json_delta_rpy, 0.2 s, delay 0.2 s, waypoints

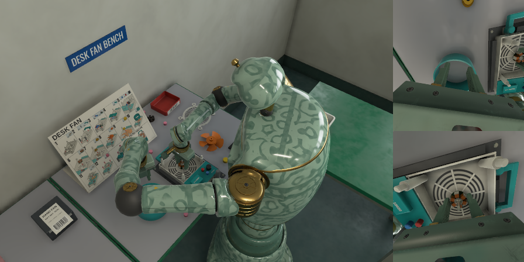R 381 -50 35, 0 0 -100, 94 -34 0, 39. L 483 124 110, 0 1 -100, -70 -72 0, 40. Base. Camera 35 716 1231, 22 -61 -76, -94 -34 0

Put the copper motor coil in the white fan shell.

{"right": {"position": {"x": -1.5, "y": -0.3, "z": -5.4}, "grip": 0.26}, "left": {"position": {"x": 0.1, "y": -0.6, "z": -0.7}}}
